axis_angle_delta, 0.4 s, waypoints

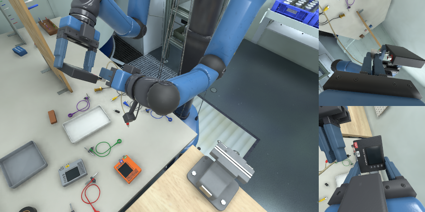R 593 -67 392, 73 37 -57, 67 -24 70, 69. L 532 -10 360, -5 -96 -27, 66 -24 71, 10. Base. Camera 752 329 715, -50 -32 -80, -60 80 5

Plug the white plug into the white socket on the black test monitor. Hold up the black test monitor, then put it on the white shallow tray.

right position: 0.0 0.0 0.1; rotation: 0.75 -0.65 0.07 0.1; gripper: 5.9
left position: 0.4 -0.1 0.5; rotation: -0.77 -0.12 0.62 0.1; gripper: 0.0
base: 0.0 0.0 0.0
